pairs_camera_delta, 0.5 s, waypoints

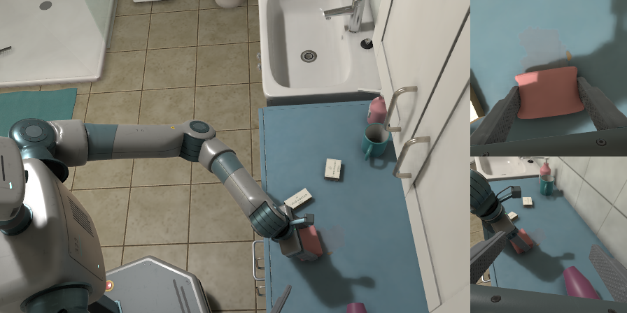R 177 326 1000, 43 -43 80, 89 36 -28, 128. L 210 247 1331, 50 35 79, 19 85 -50, 84. Camera 2156, -9 -50 -86

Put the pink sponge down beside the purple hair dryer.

R: position x=+1 y=+1 z=+0 | L: position x=+95 y=-16 z=+1 rotation rx=-0.1 ry=+0.5 rz=-0.2 grip=-1
